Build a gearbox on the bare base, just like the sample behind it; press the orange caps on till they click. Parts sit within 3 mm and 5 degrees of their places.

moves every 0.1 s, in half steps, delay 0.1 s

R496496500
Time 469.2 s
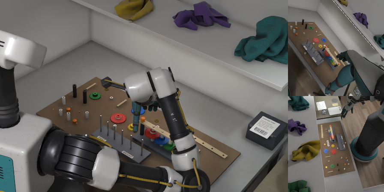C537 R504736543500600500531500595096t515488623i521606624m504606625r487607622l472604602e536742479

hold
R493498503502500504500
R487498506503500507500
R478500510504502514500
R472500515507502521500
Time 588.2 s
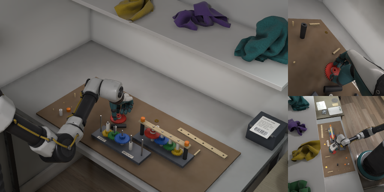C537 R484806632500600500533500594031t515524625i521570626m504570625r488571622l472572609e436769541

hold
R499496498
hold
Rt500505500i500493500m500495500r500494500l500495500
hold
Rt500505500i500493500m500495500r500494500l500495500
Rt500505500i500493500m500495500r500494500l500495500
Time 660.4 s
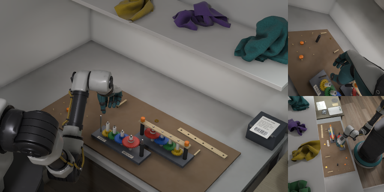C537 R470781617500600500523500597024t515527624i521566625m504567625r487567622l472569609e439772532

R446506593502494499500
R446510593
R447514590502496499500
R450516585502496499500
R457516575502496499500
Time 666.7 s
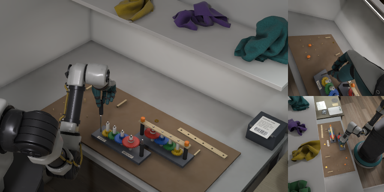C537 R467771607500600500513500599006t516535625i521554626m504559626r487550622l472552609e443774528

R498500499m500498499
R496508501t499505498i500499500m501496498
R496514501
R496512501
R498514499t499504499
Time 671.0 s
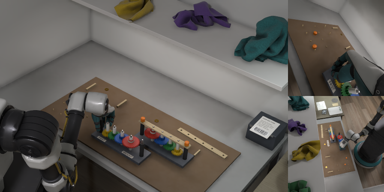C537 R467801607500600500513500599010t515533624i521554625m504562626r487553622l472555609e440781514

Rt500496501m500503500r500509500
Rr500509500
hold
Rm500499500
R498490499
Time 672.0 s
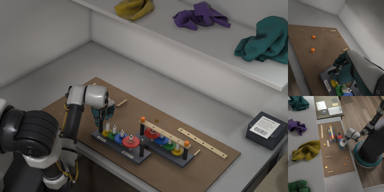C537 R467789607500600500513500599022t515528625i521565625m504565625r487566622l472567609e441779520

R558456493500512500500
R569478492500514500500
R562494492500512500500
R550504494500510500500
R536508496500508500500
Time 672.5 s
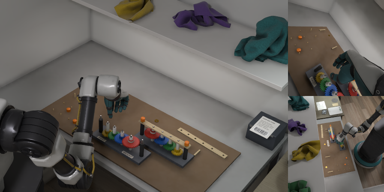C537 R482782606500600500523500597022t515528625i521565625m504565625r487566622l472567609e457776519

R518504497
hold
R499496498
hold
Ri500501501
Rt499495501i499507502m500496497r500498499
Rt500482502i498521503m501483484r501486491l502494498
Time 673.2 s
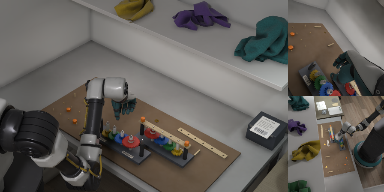C537 R486783605499600500526500597023t515528625i521566626m504565625r487566622l472567609e460776517

Rt500469501i496532500m501480467r502475473l506477485
Rt500467497i495531496m501486461r503477455l507471466
Rt500477496m501497471r501490458l504481457
Rm501499486l500495469
Rm501498493l499502486
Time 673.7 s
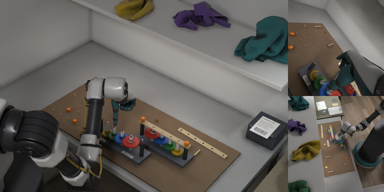C537 R486783605500600500526500597068t515491624i516602625m506545580r490539571l479537568e460776517

Rm500499496r500500497l500501496
Rm500500497l501500498
B499499500
B498494504
B495487509
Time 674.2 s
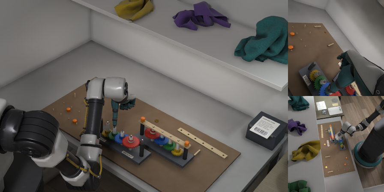C537 R486783605500600500525500597070t515488623i515603625m506544574r490540566l479539560e461776517

B494483512
B495486511
hold
hold
hold
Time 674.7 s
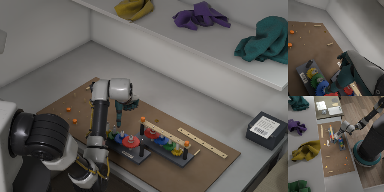C537 R489783605499600500523500597070t515488623i515603625m506544574r490540566l479539560e464776517

hold
hold
hold
hold
hold
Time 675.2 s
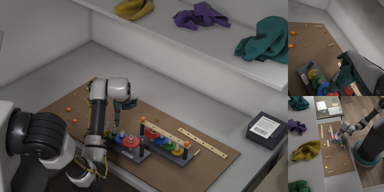C537 R488783605499600500522500597071t515488623i515603624m506544574r490540566l479539560e465776516

hold
R498496499
hold
R514494496501502502500t500515501i500488501
R540490496501508504500t500517499
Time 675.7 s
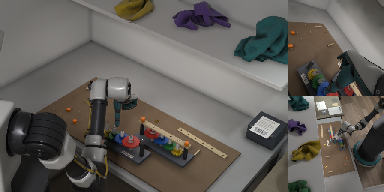C537 R488783605499600500523500597070t515489623i515603625m506544574r490540566l479539560e466776516

R567488495502514506500t500515496i500488498
R585486493504516507500t500511489i499490489
R597486491504518507500t501511485i501488482
R601488490503520505500t501511488i501490486
R603492492503522505500t501511493i501490493
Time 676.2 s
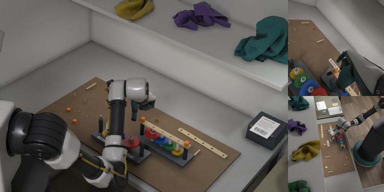C537 R509781603494600502536500593032t516514611i516579611m506544574r490540566l479539560e487767510

R601498492503520505500t500502497i500497498
R601506492503520505500t500503499i500498499
R601512492502520501500i500498499m500500499r500501499l500501499
R599520493502520499500i500497500m500500499r500501500
R597528491499520498500t500499500i500498500
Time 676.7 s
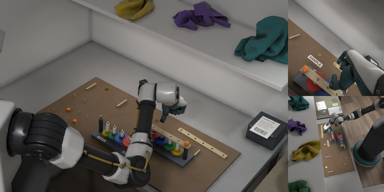C537 R537783602490599506552500585022t516522606i517572607m506544574r490540566l479539559e498758508

R591538491499520498500t500502499i500497499m500500497r500500498l500500498
R581546494501516498500t500501500i500499500m500500501r500499500l500499500
R567550495501514498500t500503500i500498500m500500499r500500498l501500499
R554548494499512498500t501500501i500501501m500500502r500500501l501500501
R540542496499508498500t501500500r500500501
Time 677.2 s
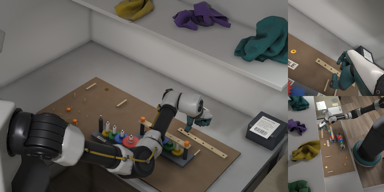C537 R559795600491599507565501576018t516523606i517570607m506544573r490540564l479539558e499753515

R530538496499506498500
R516526498499504498500l500500501
R504510499
hold
hold
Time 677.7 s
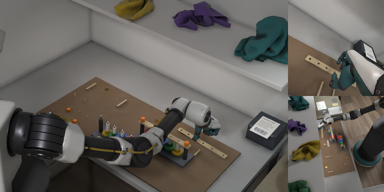C537 R566803600491599507568501573019t517523606i517571608m506544574r490540566l479539560e497751520

hold
hold
hold
R495494497
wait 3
R498510499
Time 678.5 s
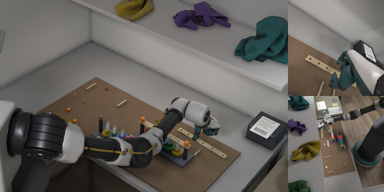C537 R565803600492599507568500573019t517523606i517571608m506544574r490540566l479539560e497752520

R498526501501500498500
R496534501
R496532499
R497524497
R497514497
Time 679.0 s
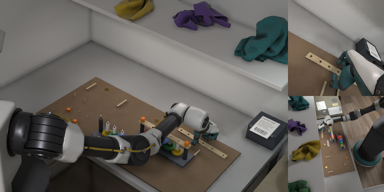C537 R566811600492599507568500573019t517523606i517571608m506544574r490540566l479539560e495751523

R495504497
R495500497
hold
hold
hold
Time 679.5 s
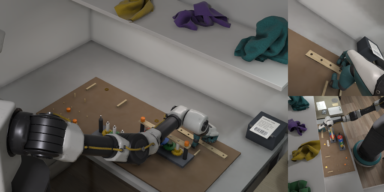C537 R566812600493599508568499573019t517523606i517571608m506544574r490540566l479539560e495751524

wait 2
Rt499499501
Rt500504500i500495500
hold
Rt500504500i500495500
Rt500503500i500495500
hold
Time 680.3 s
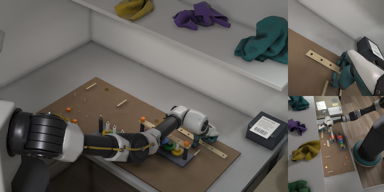C537 R566812600493599508568500573013t517527606i517566608m506544574r490540566l479539560e495751524

Rt501502500i501495500
Rt501503500i501495500
Rt500499500i500499500
Rt500501499i500498499m500500499r500500499l500500499
Rt500504498i500496497m500500497r500500497l500500497
Rt500504499i500497498l501500497
Rt500505499i501495498m500500497r500500497
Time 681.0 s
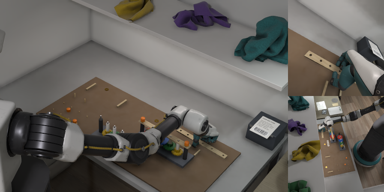C537 R566813600493599508568499573009t518529606i518562607m506544572r490540564l478539558e495751524

Ri501493498m500500497r500500497l501501498
Rt500504498i501492497m500500497l501500498
Rm500500497r500500497l500500498
R497492497m500500497l500500498
R495480497m500500497r500501497l500500498
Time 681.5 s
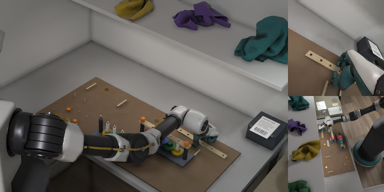C537 R566812600493599508568499573009t518530606i518563608m506544567r490540560l479540554e495751524

R491466498501502502500
R481454497m500501497r500501498l500501498
R467446494500500500500
R452440492500498500500
R438436491r500501499l500501499
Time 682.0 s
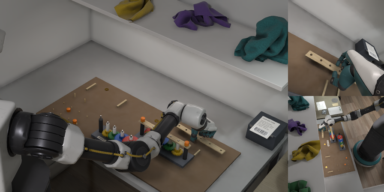C537 R561803600492599508568500573009t518530607i518562608m506545563r490541557l478541552e497756514

R427434490500498500500
R419434490500496500500
R413436490r499502499
R408438489
R406444489499498502500
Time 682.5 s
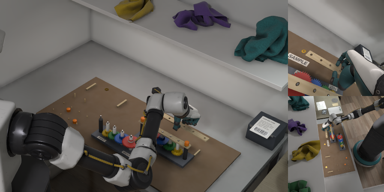C537 R540787597493599508567499574009t518530607i518562608m506545563r490543556l478542551e497761503

R404450490499496502500
R402456490
R400462489
R396472488500496500500
R394482488
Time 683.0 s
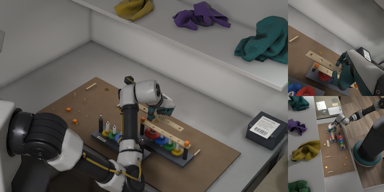C537 R515776595492599508566500575009t518530607i518562608m506545563r490543556l478542551e487769504

R400498491
R409512492499498502500
R424524493
R440530493500498500500
R455532493500498500500
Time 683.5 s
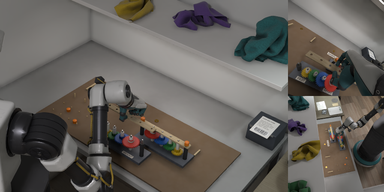C537 R492779592491599507564500577009t518530607i518562608m506545563r490543556l478542551e464780507

R468526496
R483514498
hold
hold
hold
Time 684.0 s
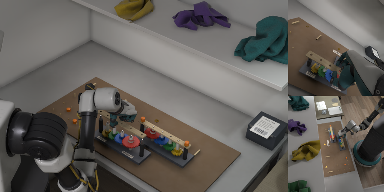C537 R487784592491599507564500577009t518530607i518562608m506545563r490543556l478542551e458782506

hold
hold
R499496498
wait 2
R498502501500498500500
R498508501502496501500
